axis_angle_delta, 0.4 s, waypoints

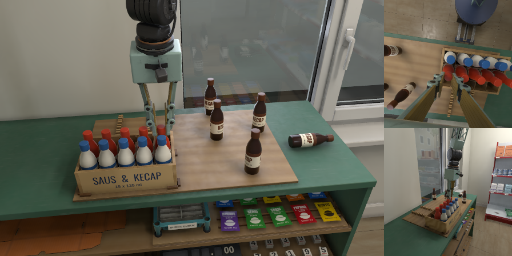R 684 -236 160, 10 1 -99, 0 100 1, 23. Base. Camera -77 -256 647, 83 -7 -55, -10 -99 -2

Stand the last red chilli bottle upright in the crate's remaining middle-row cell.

position: 0.0 0.0 0.0; rotation: 0.10 0.92 0.38 0.8; gripper: 3.8
base: 0.0 0.0 0.0
